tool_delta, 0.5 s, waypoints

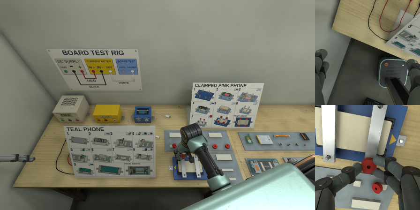R 140 775 313, 0 100 0, -97 0 -22, 16, tips 0 -17 144, 12 17 146, -12 16 146. L -524 524 172, -6 98 17, 94 0 34, 126, tips 0 75 145, 12 -74 147, -12 -74 147. Base. Head -20 49. Camera 833, 0 76 65, 100 0 0

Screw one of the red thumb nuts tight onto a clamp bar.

R502501500500500632485t500521489i500480492m500483492 L500500500 B500500500 E501500
